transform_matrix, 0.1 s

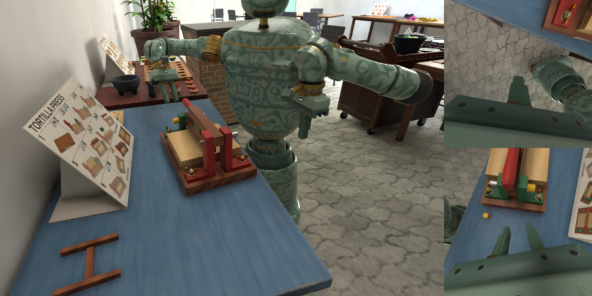R 402 -263 130, 23 52 -82, 97 -23 12, 33. L 447 297 143, 0 0 -100, -54 -84 0, 0. Base. Camera 1099 479 483, -70 -50 -51, -57 82 -3
right matrix: 0.125 0.966 0.227 0.402 0.823 -0.229 0.520 -0.263 0.554 0.122 -0.823 0.130; gripper: 0.033
left matrix: 0.839 -0.544 -0.002 0.447 -0.544 -0.839 0.002 0.297 -0.003 0.000 -1.000 0.143; gripper: 0.000
base: 0.000 0.000 0.000

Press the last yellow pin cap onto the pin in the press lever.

right matrix: -0.105 0.994 0.003 0.382 0.715 0.073 0.696 -0.234 0.692 0.076 -0.718 0.132
left matrix: 0.839 -0.543 -0.002 0.448 -0.543 -0.839 0.007 0.300 -0.005 -0.005 -1.000 0.142
